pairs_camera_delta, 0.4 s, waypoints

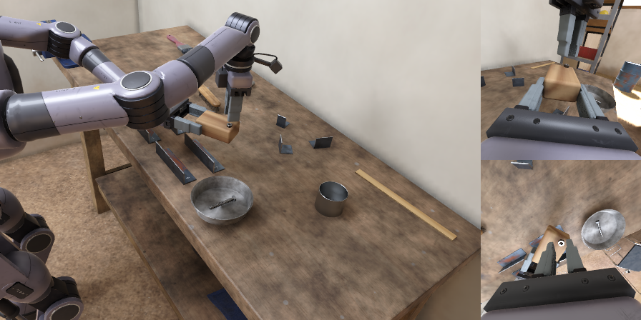R -20 -115 994, -12 78 61, 25 62 -74, 23. L -95 -98 1059, 90 33 -27, -42 54 -73, 61. Camera 715, 9 -78 -62

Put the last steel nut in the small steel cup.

R: position x=-1 y=+19 z=+16 rotation rx=+1.4 ry=+0.3 rz=-0.3 | L: position x=+0 y=+0 z=+0 rotation rx=-0.1 ry=+0.1 rz=-0.1 grip=-10
